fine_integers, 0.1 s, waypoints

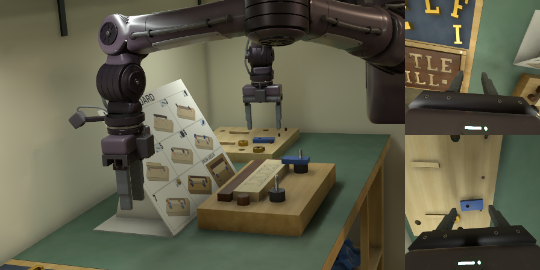R 474 -455 81, 0 0 -100, -100 -4 0, 75. L 516 419 146, 0 0 -100, 0 -100 0, 42. Base. Camera 31 1461 514, 31 -92 -22, -95 -30 -6
47395,-45526,8111,22684,-21724,-7,7514,51582,41913,14566,-31402,-7,46,4203,0,0,0

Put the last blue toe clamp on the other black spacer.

47514,-45497,5672,22812,-21575,-8,7514,51586,41942,14542,-31416,-2,27,4203,12,20,0
